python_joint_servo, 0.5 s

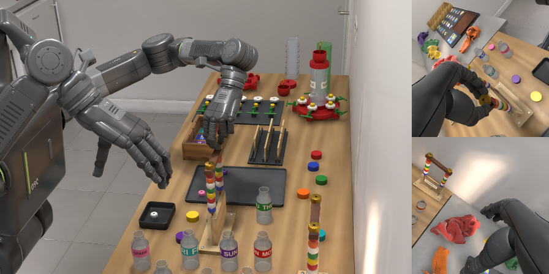R joints 135 58 -79 98 -87 103 -140, 437 -302 432, 0 0 -100, 100 0 0, 96, tips 15 -12 123, 21 106 124, 4 106 125, -13 107 122, -28 104 102. L joints 113 42 -94 78 135 -87 -68, 489 168 246, 0 1 -100, 31 95 1, 14, tips 15 -32 124, 23 -61 125, 7 -61 125, -10 -43 56, -22 -42 51. Torso joints 233. Base. Camera 745 -1081 914, -20 87 -46, 98 20 -5
right.servo_j([2.349, 1.020, -1.374, 1.716, -1.520, 1.793, -2.441])
right.gripper.move(0.096)
right.move_thumb(0.015, -0.012, 0.123)
right.move_index(0.021, 0.106, 0.124)
right.move_middle(0.004, 0.106, 0.125)
right.move_ring(-0.013, 0.107, 0.122)
right.move_little(-0.028, 0.104, 0.102)
left.servo_j([1.971, 0.726, -1.636, 1.365, 2.364, -1.519, -1.192])
left.gripper.move(0.014)
left.move_thumb(0.015, -0.032, 0.124)
left.move_index(0.023, -0.061, 0.125)
left.move_middle(0.007, -0.061, 0.125)
left.move_ring(-0.010, -0.043, 0.056)
left.move_little(-0.022, -0.042, 0.051)
torso.move(0.233)
base.move(0.000, 0.000, 0.000)

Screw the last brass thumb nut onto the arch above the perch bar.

right.servo_j([2.349, 1.022, -1.374, 1.720, -1.519, 1.793, -2.438])
left.servo_j([1.914, 0.518, -1.585, 1.102, 2.362, -1.928, -1.723])
left.gripper.move(0.000)
left.move_thumb(0.015, -0.047, 0.119)
left.move_index(0.022, -0.053, 0.123)
left.move_middle(0.006, -0.053, 0.122)
left.move_ring(-0.010, -0.042, 0.056)
left.move_little(-0.021, -0.041, 0.051)
torso.move(0.234)
